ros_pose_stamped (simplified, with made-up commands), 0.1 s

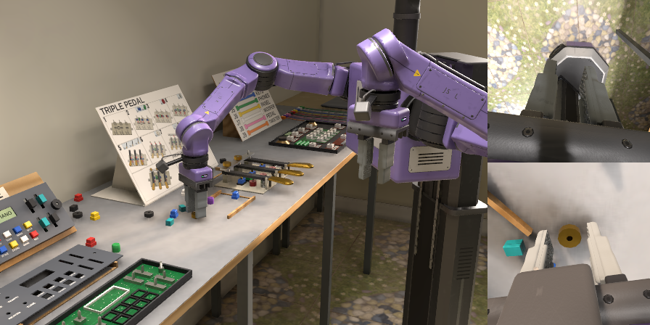R 578 -51 22, 0 0 -100, -38 92 0, 40. L 309 441 264, 0 0 -100, 61 -79 0, 27. Base. Camera 736 1379 597, -19 -94 -30, -98 20 0
right_pose: {position: {x: 0.5776, y: -0.0509, z: 0.0224}, orientation: {x: -0.194, y: 0.981, z: -0.001, w: 0.001}}
right_gripper: {position: 0.0403}
left_pose: {position: {x: 0.3087, y: 0.4413, z: 0.2645}, orientation: {x: 0.946, y: 0.324, z: -0.001, w: 0.002}}
left_gripper: {position: 0.0274}
base: {forward: 0.0000, left: 0.0000, turn_left: 0.000}

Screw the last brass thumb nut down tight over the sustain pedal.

right_pose: {position: {x: 0.5777, y: -0.0507, z: 0.0157}, orientation: {x: -0.194, y: 0.981, z: -0.001, w: 0.002}}
left_pose: {position: {x: 0.3085, y: 0.4412, z: 0.2645}, orientation: {x: 0.946, y: 0.324, z: -0.001, w: 0.002}}
